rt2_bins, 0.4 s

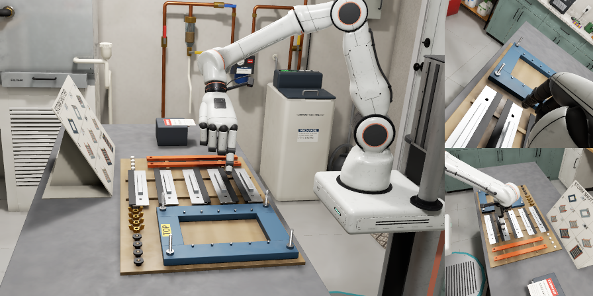R 505 -27 103, -1 -1 -100, 4 100 -1, 96, tips 21 -14 176, 22 147 177, 9 62 106, -14 57 94, -30 55 85. Base. Camera 795 1361 645, -19 -92 -34, -98 18 5

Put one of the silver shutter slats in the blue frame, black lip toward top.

0 130 132 123 129 127 135 74 128 128 128 128 128 128 128 128 128 128 128 128 128 128 128 128 128 128
